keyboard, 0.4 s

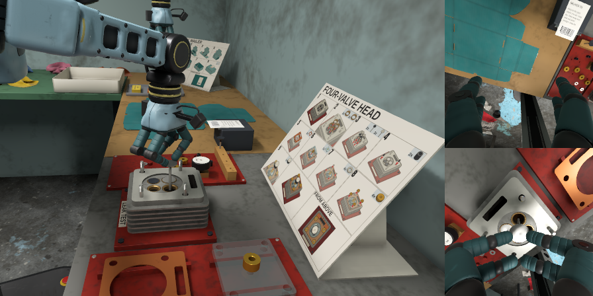R -102 287 583, -3 100 -1, -51 -2 -86, 16, tips 19 -15 109, 19 17 109, -19 10 105, -19 -9 105. L -197 123 1111, 0 100 0, 48 0 -88, 112, tips 19 66 131, 19 -66 131, -19 -66 131, -19 66 131. Base. Camera 1213, 3 38 92, 100 -7 0

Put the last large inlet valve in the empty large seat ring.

R> f23 x15
